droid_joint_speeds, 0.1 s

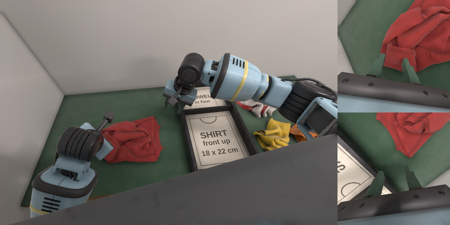R joints 78 36 -71 97 70 -79 -95, 512 -138 915, 13 23 -97, 47 84 26, 47. L joints 28 10 -30 122 -4 -101 -28, 452 143 895, 54 4 -84, -71 -53 -47, 41. Torso joints 484. Base. Head -15 52. Camera 130 -19 1399, 59 -16 -79, -26 -97 0

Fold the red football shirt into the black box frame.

[0.04, -0.14, -0.06, -0.17, -0.02, -0.03, -0.20, 0.60, -0.05, -0.23, -0.11, -0.03, -0.24, -0.07, 0.30, 0.62, 0.000, 0.000, 0.000, 0.00, 0.00, 0.00]
